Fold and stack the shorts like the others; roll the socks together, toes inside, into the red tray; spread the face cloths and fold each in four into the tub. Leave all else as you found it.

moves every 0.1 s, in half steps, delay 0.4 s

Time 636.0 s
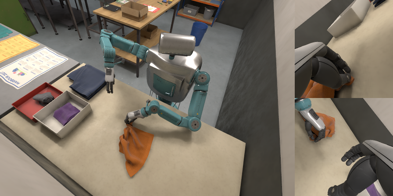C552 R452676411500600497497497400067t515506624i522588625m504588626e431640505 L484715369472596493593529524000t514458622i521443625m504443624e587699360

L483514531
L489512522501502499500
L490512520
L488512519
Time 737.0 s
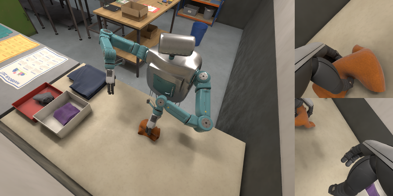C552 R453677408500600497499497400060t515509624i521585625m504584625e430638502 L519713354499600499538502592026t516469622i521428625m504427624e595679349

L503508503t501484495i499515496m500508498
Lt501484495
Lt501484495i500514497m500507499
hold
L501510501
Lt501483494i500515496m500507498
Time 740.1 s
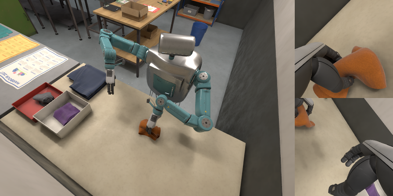C552 R453677408500600497499497400060t515509624i521585625m504584625e430638502 L519711355500600499538501592018t517467623i521435625m504434624e594678348

L495470493t501481494e498464493
L495472493e500466494
L495472493i499515495e501462496
L495472493e500468497
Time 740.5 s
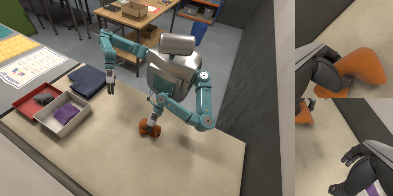C552 R453677408500600497499497400060t515509624i521585625m504584625e430638502 L519705354500600499538501592017t517467623i521435625m504435625e594669347

L497478495m500508497
L497484495t501481493i500516495
L498490496
hold
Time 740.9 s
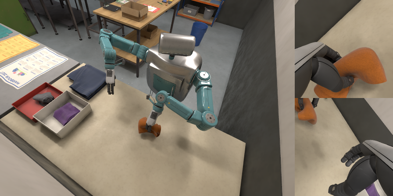C552 R453677408500600497499497400060t515509624i521585625m504584625e430638502 L518699353500600500538500592017t517466623i521435625m504435625e593663346

hold
L500500500
hold
hold
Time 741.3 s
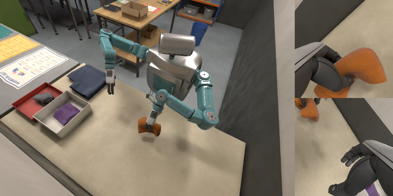C552 R453677408500600497499497400060t515509624i521585625m504584625e430638502 L517696351500600500538500592016t517466623i521435625m504435625e593660346

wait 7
L498496496
L497490489
L493482478499498501500
L490476467499496501500
L486472456500496500500
L484468451500494500500
L484468449500494500500
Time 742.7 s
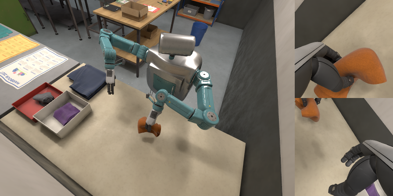C552 R453677408500600497499497400060t515509624i521585625m504584625e430638502 L517694350500600500538500593016t517467623i521435625m504435625e593659346

L483468447499494501500
L481470446499494501500
L481472446499494501500
L483474444500494500500e483478504
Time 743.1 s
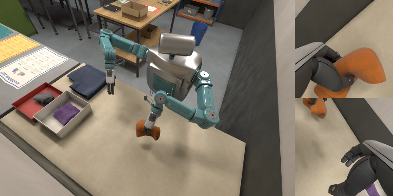C552 R453677408500600497499497400060t515509624i521585625m504584625e430638502 L514689342500600500535500594016t517467623i521435625m504435625e592657346

L483476444500494500500e482476505
L483476444499492501500
L483478444499492501500
L481480443497492500500
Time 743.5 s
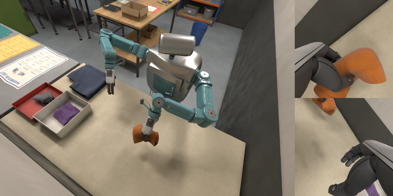C552 R453677408500600497499497400060t515509624i521585625m504584625e430638502 L510683330499600500531500595016t517466623i521435625m504435625e589654346

L481480443497492500500
L481482443500490500500
L481484443499490501500
L483486447499492501500
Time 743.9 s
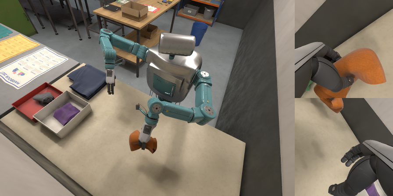C552 R453677408500600497499497400060t515509624i521585625m504584625e430638502 L506678318499600500526500597016t516466623i521435625m504435625e584650348

L485490454499494501500
L491492468497494500500
L496496480
L498498490
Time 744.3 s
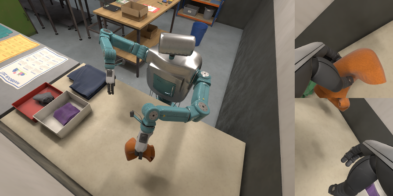C552 R453677408500600497499497400060t515509624i521585625m504584625e430638502 L502674306500600500519500598016t516466623i521435625m504435625e575646351

hold
hold
hold
hold
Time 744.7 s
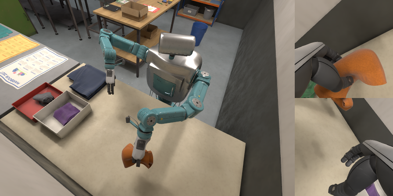C552 R453677408500600497499497400060t515509624i521585625m504584625e430638502 L500672299500600500516501599016t516466623i521435625m504435625e568644354

hold
B500498499
B502491494
B504481486
B506469478
B507459471
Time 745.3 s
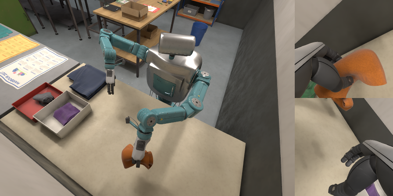C552 R453677408500600497499497400060t515509624i521585625m504584625e430638502 L500672298499600499516501599016t516466623i521435625m504435625e568644355

B508450465
B509444460
B510440457
B510437455
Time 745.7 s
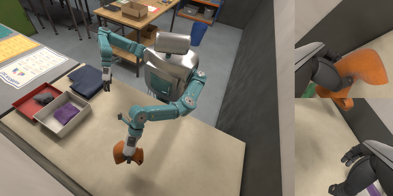C552 R444677416500600497495497400060t515509624i521585625m504584625e424638511 L486672304499600499519501598016t516466623i521435625m504435625e556644358

B510436454
L499498501500500500500 B510438455
L500500500 B510442458
B509448463
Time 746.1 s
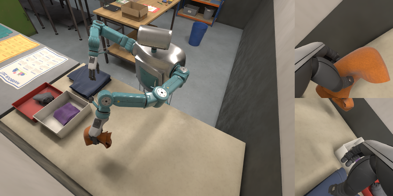C552 R415677442500600497483497401060t515509624i521585625m504584625e407638538 L444672326499600499531501595016t517466623i521435625m504435625e519644371

B508455468
B506464474
B504475481
B503486490
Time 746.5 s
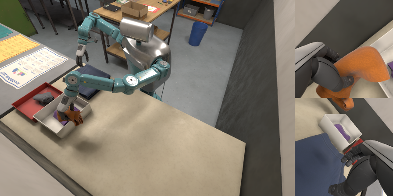C552 R386677475499600497470497405060t515509624i521585625m504584625e392638572 L398672357500600500544501590016t517467623i521435625m504435625e479644391

hold
hold
hold
hold
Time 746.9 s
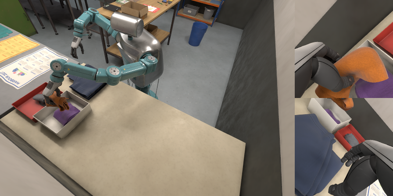C552 R370677499499600497462497408060t515509624i521585625m504584625e384638595 L372672379500600499551501586016t518467623i521435625m504435625e456644406

hold
hold
hold
L499502499
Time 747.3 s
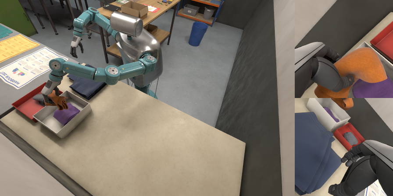C552 R370677498499600497462497408060t515509624i521585625m504584625e384638594 L373672379499600500551501586016t518467623i521435625m504435625e456644406

L498506496499500501500
L495510490496500502500
L495514485495500503500
L492518482495500503500
L492522479493500505500
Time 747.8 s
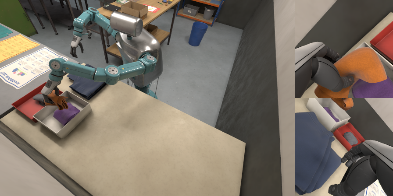C552 R370677498499600497462497408060t515509624i521585625m504584625e384638594 L372672379499600500551501586016t518467623i521435625m504435625e456644406

L490524481492500503500
L492524479490500505500
L492524482490498505500
L493524481490498505500t500481493
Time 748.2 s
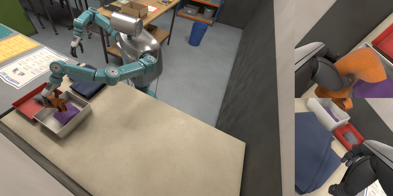C552 R370677498499600497462497408060t515509624i521585625m504584625e384638594 L371676376497600496551505586016t518466623i521435625m504435625e456647406

L492526482490500505500
L493528483492500506500
L493528483492500506500
L495528485493500505500
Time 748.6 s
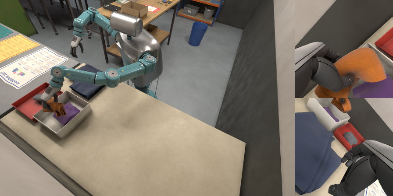C552 R370677498499600497462497408060t515509624i521585625m504584625e384638594 L369681372495599490550511586016t518466623i521435625m504435625e456649405

L495528488493500505500
L495530488495500503500
L497532492495500503500
L498532496496500502500
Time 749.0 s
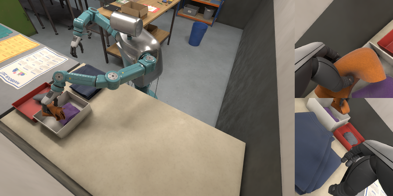C552 R370677498499600497462497408060t515509624i521585625m504584625e384638594 L367687367490598484549519585016t518466623i521435625m504435625e457654404

L503532503
L505526510504500498500
L509522516507500495500
L514514520507500495500
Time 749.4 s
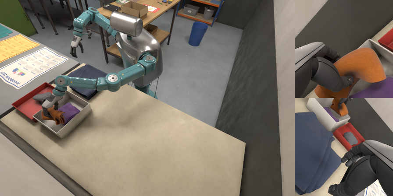C552 R370677498499600497462497408060t515509624i521585625m504584625e384638594 L366693365489597481549522584016t517466623i521435625m504435625e457657403

L517510523507500495500e512498487
L517510526510500495500
L517510526510500495500
L517510526511500494500
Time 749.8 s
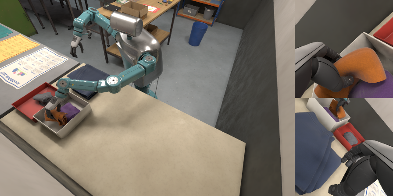C552 R370677498499600497462497408060t515509624i521585625m504584625e384638594 L367699367490598483549520585016t517466623i521435625m504435625e458660403

L516512525512500492500
L514514523512500492500
L509518516511500494500t500480493m501507498
L505520507510500495500
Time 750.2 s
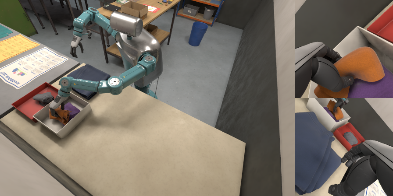C552 R370677499499600497462497408060t515509624i521585625m504584625e384638594 L371701373493599489549513586016t517466623i521435625m504435625e461661400

L501518501507500495500
L500514500i499515495
hold
L500506500501500499500
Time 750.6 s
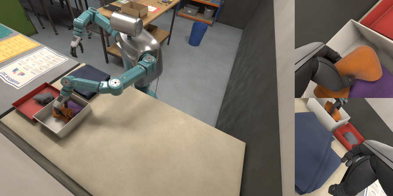C552 R370677499499600497462497408060t515509624i521585625m504584625e384638594 L374704378498600497550503587016t517467624i521436625m504436624e461662400

Li500515495
hold
hold
L501504499
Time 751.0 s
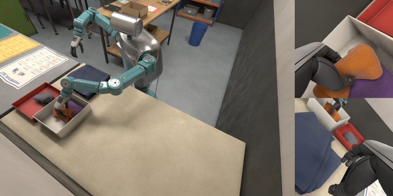C552 R370677499499600497462497408060t515509624i521585625m504584625e384638594 L374706378500600499550501587016t517468624i520436625m504436624e461663400

L500502497
L498498496
L497496495
L494496489
L492498485
L491500484m500507498
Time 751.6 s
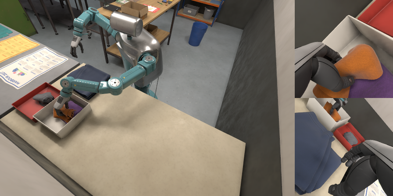C552 R370677499499600497462497408060t515509624i521585625m504584625e384638594 L374706378500600500550500587016t517468624i521436625m504437624e460662400

L491502484
L491504484
L491504484
L491504484t500479492
